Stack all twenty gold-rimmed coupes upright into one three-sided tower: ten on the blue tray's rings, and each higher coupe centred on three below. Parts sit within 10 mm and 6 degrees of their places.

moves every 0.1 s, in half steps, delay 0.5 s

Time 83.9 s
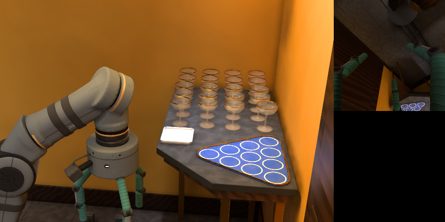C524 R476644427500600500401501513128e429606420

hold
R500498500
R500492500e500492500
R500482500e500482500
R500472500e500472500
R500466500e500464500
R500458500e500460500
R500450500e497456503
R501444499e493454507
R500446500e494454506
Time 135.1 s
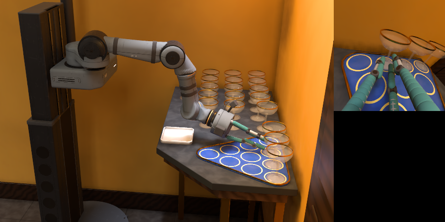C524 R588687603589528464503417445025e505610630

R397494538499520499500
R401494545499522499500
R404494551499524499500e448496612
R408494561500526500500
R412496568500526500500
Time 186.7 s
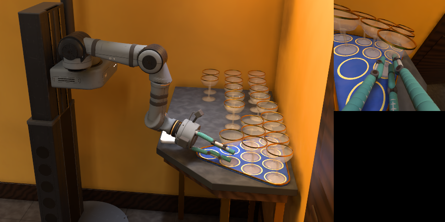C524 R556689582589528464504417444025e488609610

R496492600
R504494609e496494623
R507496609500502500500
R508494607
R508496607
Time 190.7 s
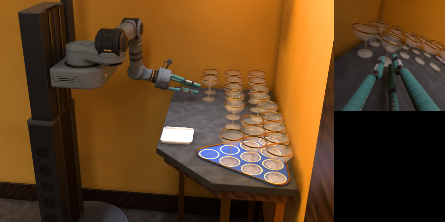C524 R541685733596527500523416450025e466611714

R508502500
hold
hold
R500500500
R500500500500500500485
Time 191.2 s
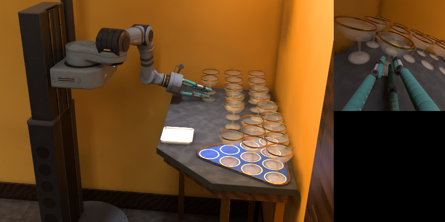C524 R552690733596527501524417450025e474615712

hold
hold
hold
hold
hold
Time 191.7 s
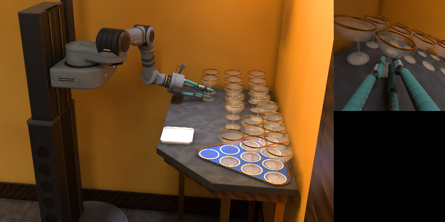C524 R553690733596527501524417450024e474615712

R500498500500500500495
R500486497500500500504
R500472492
R496464470500502500500
R493462445
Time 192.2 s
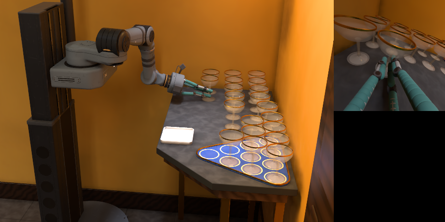C524 R553690733596528501524417450015e474615712

R492466421500504497500
R492472404
R493478397500504500500
R493482397500506500500
R496486397
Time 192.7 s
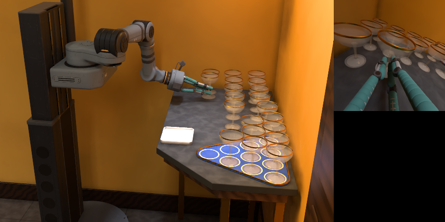C524 R552683727596528501525417450015e473607708

R497490395499504499500
R499492394500506500500
R499494397
R499496397499504499500
R499498394499504499500
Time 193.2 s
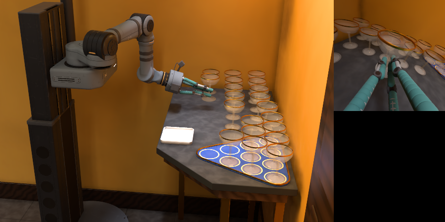C524 R550677697596528497522417449015e474599694

R499498394500504500500
R499498394500504500500e531500424
R501500397500504500500
R504504397500504500500
R504506394
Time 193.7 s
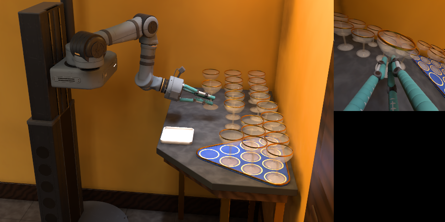C524 R549676671596527494521417449015e479597677

R506506395500502500500
R511508395500502500500
R517508398500504500500
R518508402
R520508407500502500500
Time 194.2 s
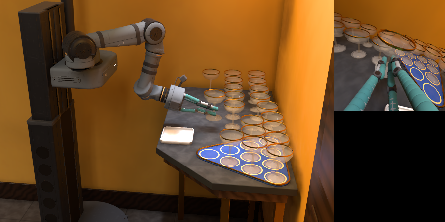C524 R550677643596528491519417448015e487598652

R520508421
R521506436500502500500
R517504455e509502455
R511502469
R506500486
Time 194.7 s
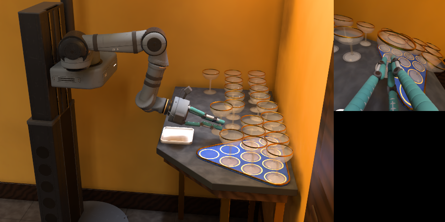C524 R554679615596527489518417448015e489600623

hold
hold
hold
R507506499
R514514497
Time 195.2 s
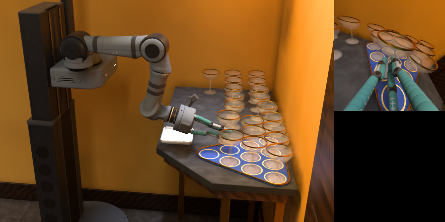C524 R558680604595527488518417447015e490601612

R514524497
R510530499
R506530500
R503524500
R500516500
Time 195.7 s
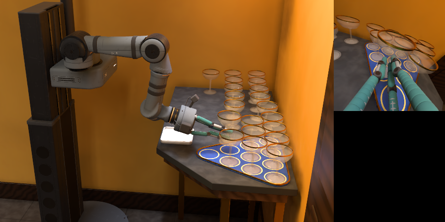C524 R560681604595527488517417447015e491602612

R499512499
hold
hold
R499502499500500500510
hold
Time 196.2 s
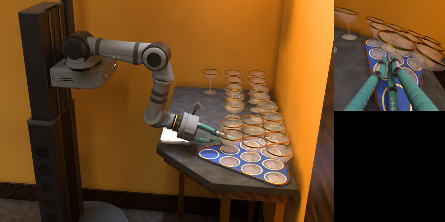C524 R561688604595527488517417447015e492609612

hold
R500500500
hold
hold
R483496503
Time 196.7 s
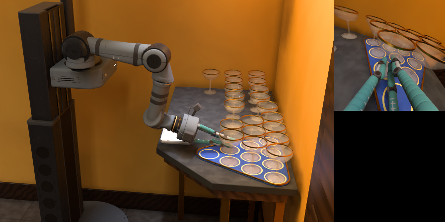C524 R561689603596527488517417448019e492610612

R465492504
R443488508
R431484516
R438486534500496500500
R453490555500490500500
R473496581500486500500
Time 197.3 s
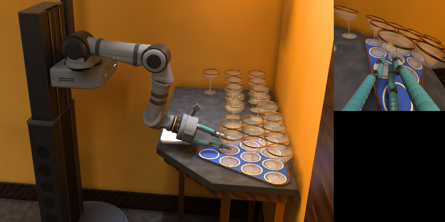C524 R557688604595527488517417448025e491609612

R490500600500482500500
R500502610500482500500
R503502610500482500500
R506502610500482497500e507504583
R508502610501482499500e511504582
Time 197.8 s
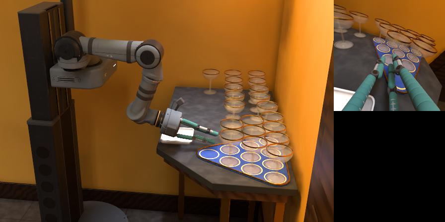C524 R544685613596528493520417448025e486607619

R511502610500484500500
R513500609500484500500
R511498607500486500500
R511498607500488500500
R508496610500490500500
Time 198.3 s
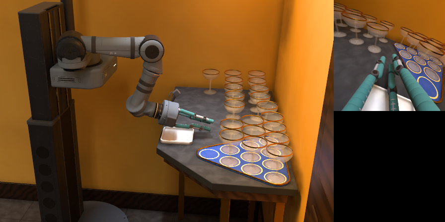C524 R544686642596527509528417452025e487609641

R504494609500492500500e486490591
R500492607500494500500e482488595
R496492606500496500500
R490490606500496500500
R484490606
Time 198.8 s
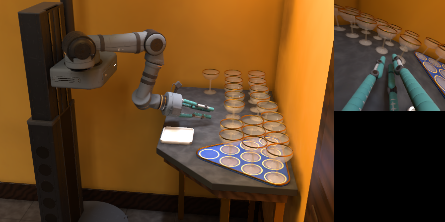C524 R547686672594527521534417456025e485607664

R482490603
R477490605
R474490605
R473492603
R473492600
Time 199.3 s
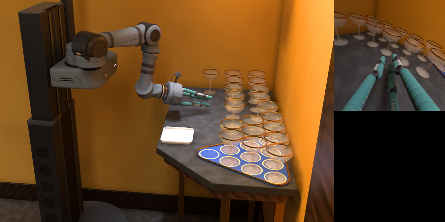C524 R546683701593527525536417458025e478604687

R474490596
R477492582e476498544
R480494568e483496540
R487496549
R493496533
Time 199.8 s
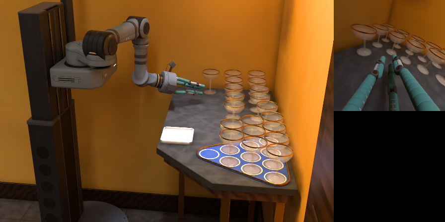C524 R538681732593527525536417458025e466603703

R494496517500498500500
hold
R500500500
hold
hold
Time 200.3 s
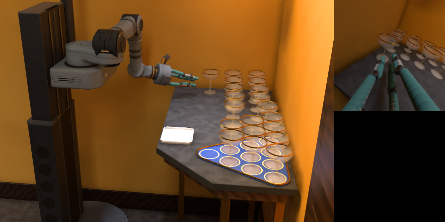C524 R534679748593527525536417458025e461603712

hold
R514508506
R531516511
R548528517
R559532520
R561532518
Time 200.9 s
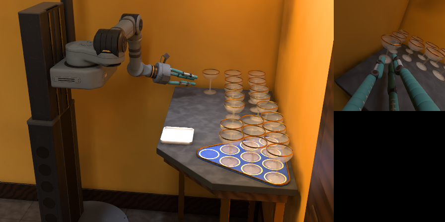C524 R534679749593527526536417458025e461603713

R557528517
R548522514
R540514511
R527508510
R518506504
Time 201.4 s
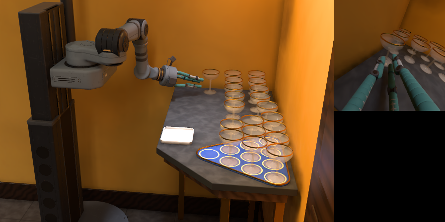C524 R545685753593527525536417458025e471611714

R508502503
hold
R500500500
hold
R500500500500500500485
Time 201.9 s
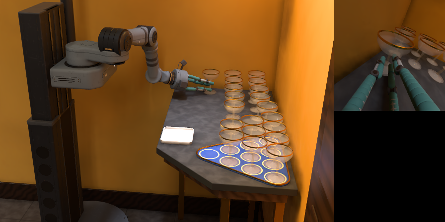C524 R556690756593527526536417458025e478617714

hold
R500500500
hold
hold
hold
R500498500
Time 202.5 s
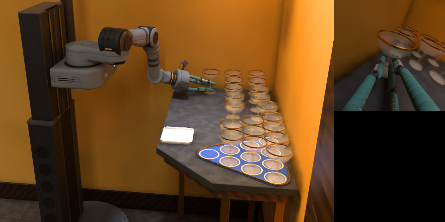C524 R557690756593527526536417458018e478617714

R500486497
R500472489
R496462465
R492460435500502500500
R492466409
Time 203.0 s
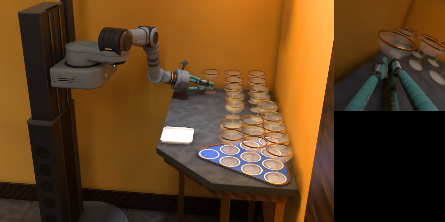C524 R557690756593527526536417458015e478617714

R490474397
R490482391
R490486391
R490490391501502499500
R489494390
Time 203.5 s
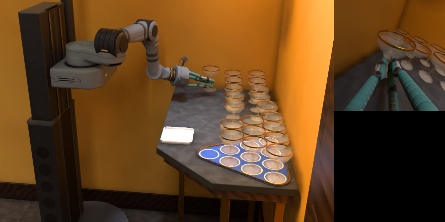C524 R555681744593528525537417458015e477606706

R489498390
R489500390499502499500
R489500390
R486500393500502500500
R485500391e523502426
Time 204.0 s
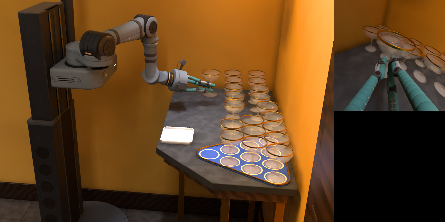C524 R552678711593528525536417458015e478599689

R485502391500502500500e524506422
R485504391500504500500
R482502391
R477500393500504500500
R475504393500506500500
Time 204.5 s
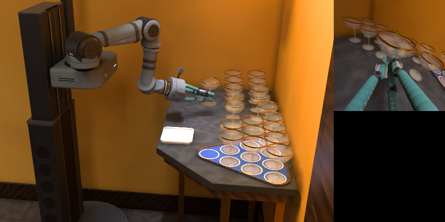C524 R548677682593528524536417457015e482598669

R476502391500508500500
R475502393500508500500e499510397
R475502393500508500500
R476504394500510500500
R479504391500512500500
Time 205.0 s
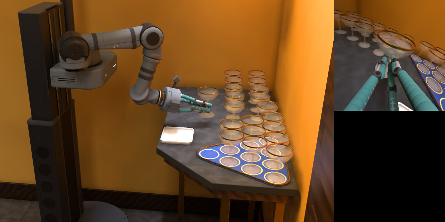C524 R543678655594528520534417456015e484600643

R482502391501512499500
R490502391500512500500
R499502394500512500500
R507502408500510500500
R511502426500508500500
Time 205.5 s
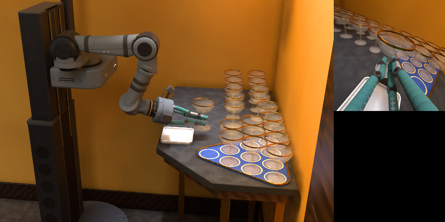C524 R536679623596528511529417453015e481602615

R514500446499506501500
R511500463500506500500
R506500483500504500500
R501500496
R500498500
